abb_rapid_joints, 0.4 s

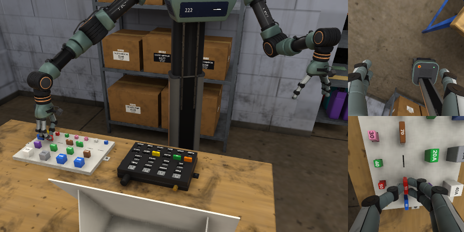R joints 5 54 37 64 -60 -17, 313 -725 33, 7 -4 -100, 87 -48 8, 4, tips 0 -11 145, 12 10 146, -12 10 146. L joints 22 20 93 21 -115 91, 511 352 204, 0 0 -100, 0 -100 0, 126, tips 0 75 145, 12 -74 147, -12 -74 147. Torso joints 916. Base. Camera 1396 -466 678, -85 22 -48, 24 97 1
T_ROB_R: MoveAbsJ [4.8,53.8,36.8,64.0,-60.3,-17.1], vmax, fine, tool0;
T_ROB_R: g_MoveTo 4.0;
T_ROB_R: Set_thumb [0.0,-11.1,145.1];
T_ROB_R: Set_index [11.5,9.9,146.4];
T_ROB_R: Set_middle [-11.5,10.1,146.5];
T_ROB_L: MoveAbsJ [22.1,20.2,93.0,20.7,-114.9,91.1], vmax, fine, tool0;
T_ROB_L: g_MoveTo 126.1;
T_ROB_L: Set_thumb [0.0,75.2,145.4];
T_ROB_L: Set_index [11.5,-74.1,146.5];
T_ROB_L: Set_middle [-11.5,-74.1,146.5];
Set_torso [916.0];
Set_base [0.0,0.0,0.0];

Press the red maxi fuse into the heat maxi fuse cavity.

T_ROB_R: MoveAbsJ [0.6,56.3,42.4,66.6,-61.4,-13.8], vmax, fine, tool0;
T_ROB_R: g_MoveTo 0.0;
T_ROB_R: Set_thumb [0.0,0.7,139.6];
T_ROB_R: Set_index [11.5,0.1,142.6];
T_ROB_R: Set_middle [-11.5,0.3,142.7];
T_ROB_L: MoveAbsJ [22.1,20.1,92.9,20.6,-114.9,91.1], vmax, fine, tool0;
Set_base [-0.1,-0.1,0.0];
